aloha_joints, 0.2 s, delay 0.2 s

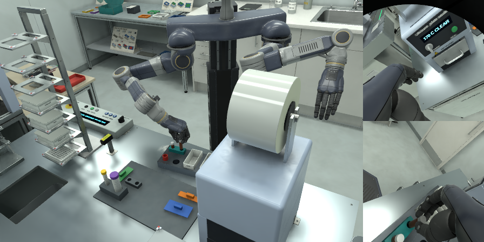R joints 90 72 -96 110 108 -75 -70, 332 -251 104, 2 5 -100, 8 100 5, 5, tips 15 36 124, 23 55 125, 5 57 125, -10 43 56, -22 42 51. L joints -28 99 69 103 -65 -115 -94, 462 269 305, 0 0 -100, -87 50 0, 96, tips 15 12 123, 21 -106 124, 4 -106 125, -13 -107 122, -28 -104 102. Torso joints 565. Base. Camera 1340 -207 898, -82 -2 -57, 3 100 -8
[-0.488, 1.732, 1.210, 1.801, -1.139, -2.016, -1.644, 1.00, 0.015, 0.012, 0.123, 0.021, -0.106, 0.124, 0.004, -0.106, 0.125, -0.013, -0.107, 0.122, -0.028, -0.104, 0.102, 1.577, 1.259, -1.669, 1.923, 1.882, -1.303, -1.223, 0.05, 0.015, 0.036, 0.124, 0.023, 0.055, 0.125, 0.005, 0.057, 0.125, -0.010, 0.043, 0.056, -0.022, 0.042, 0.051, 0.565, 0.000, 0.000, 0.000]

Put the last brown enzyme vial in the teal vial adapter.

[-0.488, 1.732, 1.210, 1.801, -1.139, -2.015, -1.644, 1.00, 0.015, 0.012, 0.123, 0.021, -0.106, 0.124, 0.004, -0.106, 0.125, -0.013, -0.107, 0.122, -0.028, -0.104, 0.102, 1.563, 1.256, -1.682, 1.906, 1.884, -1.301, -1.222, 0.00, 0.017, 0.053, 0.118, 0.021, 0.045, 0.121, 0.005, 0.049, 0.121, -0.010, 0.043, 0.056, -0.022, 0.042, 0.051, 0.565, 0.000, 0.000, 0.000]
